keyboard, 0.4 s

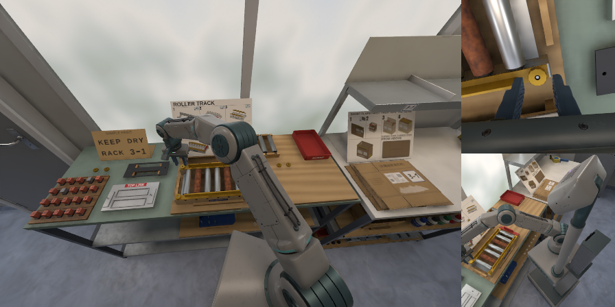R -253 617 489, 0 100 -1, -100 0 4, 34. Base. Head 18 48. Camera 732, 0 74 67, 100 0 0

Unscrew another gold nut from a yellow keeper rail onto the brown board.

> d1 f7 w1
